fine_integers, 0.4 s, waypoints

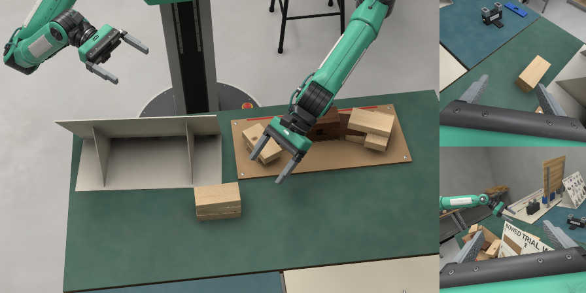R 506 -163 370, 66 73 -15, 74 -67 -4, 110. L 750 150 188, 40 -63 -67, -85 -53 -1, 89. Base. Camera 1701 -15 1516, -62 3 -79, 12 99 -5
50649,-16341,36984,-18725,-7931,-15914,11000,75005,14967,18823,22406,-12387,10042,8950,0,0,0

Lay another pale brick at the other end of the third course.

50664,-16389,36967,-18713,-7935,-15923,11000,73986,6642,13277,17812,-16936,8042,8950,-20,8,3
